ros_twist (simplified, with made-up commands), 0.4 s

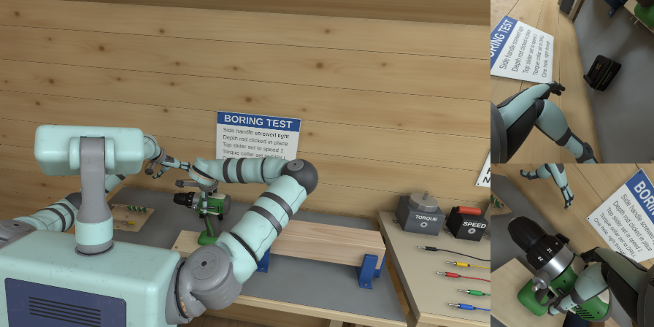R 519 -108 186, 0 0 -100, 100 0 0, 78, tips 13 -6 104, 18 85 106, 3 85 105. L 693 88 178, 34 19 -92, -53 85 -2, 81, tips 13 32 89, 18 -110 89, 3 -111 91. Base. Camera -345 -344 776, 89 12 -43, 16 -99 5

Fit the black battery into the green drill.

right_twist: {linear: {x: 0.000, y: 0.000, z: 0.000}, angular: {x: 0.00, y: 0.00, z: 0.00}}
right_gripper: {position: 0.063}
right_thumb: {thumb_x: 0.000, thumb_y: 0.017, thumb_z: 0.000}
right_index: {index_x: 0.000, index_y: -0.016, index_z: 0.001}
right_middle: {middle_x: 0.000, middle_y: -0.017, middle_z: 0.000}
left_twist: {linear: {x: 0.000, y: 0.000, z: 0.000}, angular: {x: 0.00, y: 0.00, z: 0.00}}
left_gripper: {position: 0.081}
left_thumb: {thumb_x: 0.000, thumb_y: 0.000, thumb_z: 0.000}
left_index: {index_x: 0.000, index_y: 0.000, index_z: 0.000}
left_middle: {middle_x: 0.000, middle_y: 0.000, middle_z: 0.000}
cmd_vel: {linear: {x: 0.000, y: 0.000}, angular: {z: 0.000}}
